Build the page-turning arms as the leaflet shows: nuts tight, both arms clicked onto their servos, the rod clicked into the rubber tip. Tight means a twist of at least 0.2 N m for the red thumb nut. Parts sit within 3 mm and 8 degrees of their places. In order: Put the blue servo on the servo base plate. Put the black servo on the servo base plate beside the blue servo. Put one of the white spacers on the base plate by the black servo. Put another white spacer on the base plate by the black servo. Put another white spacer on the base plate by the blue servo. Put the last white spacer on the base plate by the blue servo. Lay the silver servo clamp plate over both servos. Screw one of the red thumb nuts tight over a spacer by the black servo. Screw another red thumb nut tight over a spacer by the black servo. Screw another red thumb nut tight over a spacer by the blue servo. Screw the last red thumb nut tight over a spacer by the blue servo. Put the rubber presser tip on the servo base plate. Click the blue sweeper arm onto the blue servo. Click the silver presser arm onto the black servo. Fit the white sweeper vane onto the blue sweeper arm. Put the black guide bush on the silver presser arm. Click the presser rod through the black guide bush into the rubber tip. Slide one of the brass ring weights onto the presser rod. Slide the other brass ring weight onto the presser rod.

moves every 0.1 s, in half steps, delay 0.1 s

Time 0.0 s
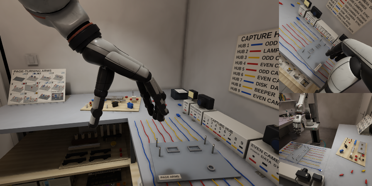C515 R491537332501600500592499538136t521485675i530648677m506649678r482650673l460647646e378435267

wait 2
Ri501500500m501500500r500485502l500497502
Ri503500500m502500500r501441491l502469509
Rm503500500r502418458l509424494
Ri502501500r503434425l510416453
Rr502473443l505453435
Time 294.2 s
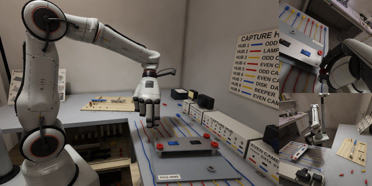C515 R514568381500600501498501400015t522549677i534585678m508584677r486560579l469560572e428475353

R504502471499464497500
R506508471501464498500
R505518473500466500500
R504522479498474499500
R501512489499488497500
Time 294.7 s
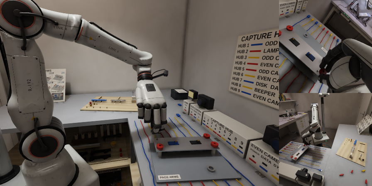C515 R515570374499600501528501404015t522549677i534585678m508584677r486560579l469560572e420475347

R499502497
hold
hold
R507510499499500497500
R513520497501500494500
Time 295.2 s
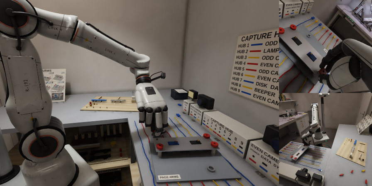C515 R516572373501600500533500406015t522549677i534585678m508584677r486560579l469560572e419475346

R509518496
R500508496
R497504496
R499504497
R501506498
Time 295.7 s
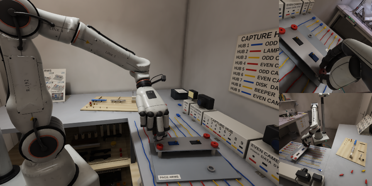C515 R517576372503600501533500406015t522549677i534585678m508584677r486560579l469560572e419475347

R500508500
hold
hold
R500504500500514500500t501513496m500496499r500501500
R500504500500530500500
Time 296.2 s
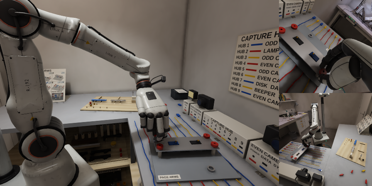C515 R517576372503600501533500406015t522549677i534585678m508584677r486560579l469560572e420475347

R500504500499536502500
R500504500499534502500
R500504500500522500500
hold
hold
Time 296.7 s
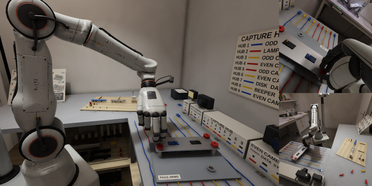C515 R518577372504600500507499400014t520549676i534585678m508584678r486561579l469560572e427475352

Rt502509498i499494499m500497499
Rt501503499i499498499m500499499
Rt500499500i500501500m500501500
Rt500499500i500501500m500501500
R498502499t500498500i500502500m500502500
Rt500498500i500502500m500502500
Rt500497500i500504500m500504500
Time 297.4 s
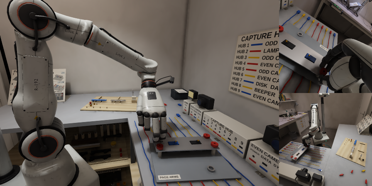C515 R518577372504600500507499400020t520546677i534588678m508587677r486561579l469560572e427475352

Rm500503500
Rt501498500i500501500r500499502l500499502
Rr500499505l501497504
R503500499r500498505l501497508
R517498497r500498509l500499505
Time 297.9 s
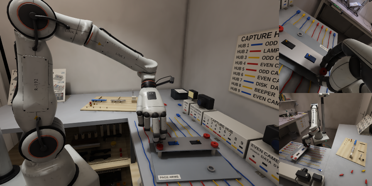C515 R518577372504600500507500400026t521543677i534590678m508590677r486560583l469557576e427475352

R530498499l500500502
R532498512r500499506l501500502
R520500522
R487500516500500500500m501499500l500500502
R453500503m500496499l500500502
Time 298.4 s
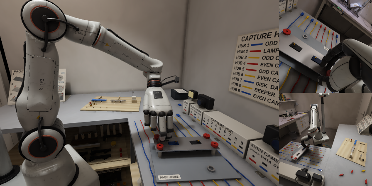C515 R524577374503600499507499400028t521543677i534590678m509594679r486557593l470556581e433476355

R431502498m500493498
R435502496m499490497l501499502
R465502476i498494499
R503500459i498492498m500500501
R530498473m500502501
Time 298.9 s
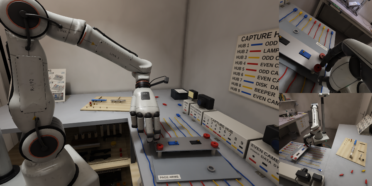C515 R512577371504600500507500400025t521543677i534591678m509588677r486557593l470555584e423475349

R541498499i500499500r500500501
R548498502i500502501m500501500
R550498499t505503500
R538498517t506506499i500501500
R513502540t503506499m500504502
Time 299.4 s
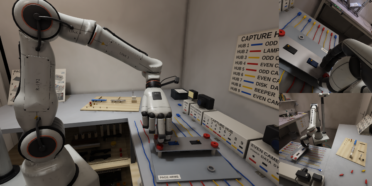C515 R523577369502600500506499400027t521541677i533590678m509588677r486557594l470555584e430476353

R478500534t500501500
R451500508
R432504497t499499500m499494498
R435502496m500491497
R465502476i499494499m500496498
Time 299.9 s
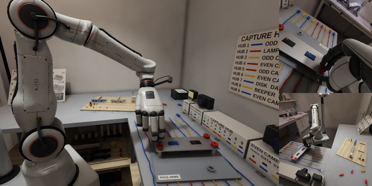C515 R514577374504600499507499400030t522543677i535597679m509591678r486557594l470555584e427475352

R503500459i499492499m500500499
R530498473i500497499m500501500
R541496499i500500499m500501501
R548498502i500502500
R550498499
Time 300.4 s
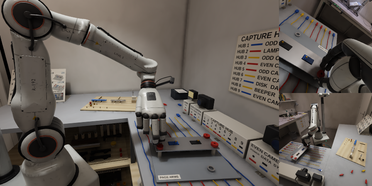C515 R518577369503600500507500400030t518539677i534589677m509590678r486557594l470555584e426475351

R537500516t504506499
R516502540t502506499m501504501
R479500532t500501500m500501500
R450500510
R431502498
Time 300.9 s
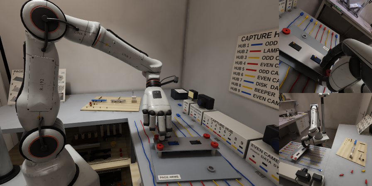C515 R519577374503600499507499400029t522544677i533590678m510597680r486557594l470555584e430476354

R435502496m499491497
R465502476m500496499
R506500458i499492499m500499500
R531498471i500497500m500501501
R539498498i500500501
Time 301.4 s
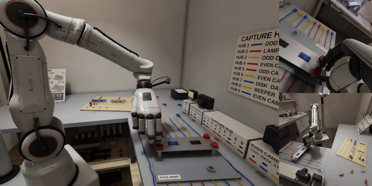C515 R514577368503600500507500400025t521543677i534589678m509589678r486557594l470555584e423475349

R548498502i500503500m500501500
R550498499
R538498517t505507499
R513502540t503506499m501504502
R478500534t501501500
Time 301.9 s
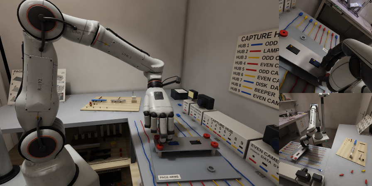C515 R524577373502600500506499400025t522544677i533590678m509590678r486557594l470555584e433476355

R451500508t499499500
R434502498m499494498
R435502500m498491497
R455502500i499494499
Ri499491499m500499500
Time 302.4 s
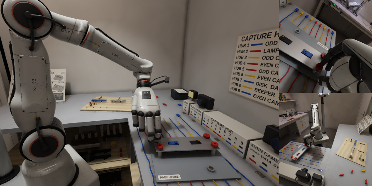C515 R511577374504600500507499400028t521543677i534596679m509589678r486557594l470555584e425475351

Ri499493499m501501500
hold
R502500496m500501500
R510500476i500496499
R520498456
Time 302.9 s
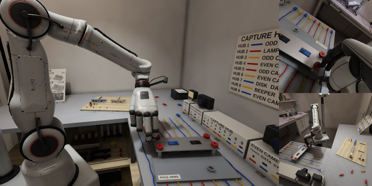C515 R511577373503600500506499400025t521543677i533588678m509590678r486557594l470555584e424475350

R532498472
R541498499i500502500
R549498505i500503500
R550498499t506503500i500503501
R537498516t506506499
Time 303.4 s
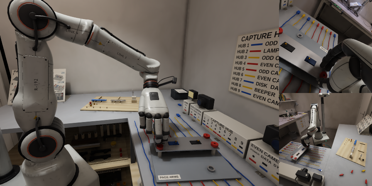C515 R522577369502600500506500400028t520539677i533589678m509587676r486557594l470555584e430476353

R515500541t503505499m501504502
R478500534t500501500m500501501
R451502508t499500500
R432504497m499494498
R435502496m499491497
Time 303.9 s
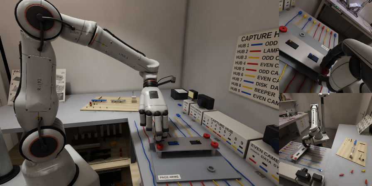C515 R518577374504600499507499400029t522543677i534592679m509596680r486557594l470555584e430476354

R465500476i499494498
R504498457t499499500i499492498m500499500
R530500473i500498499m500501500
R541498499
R548498502i500502500m500501500
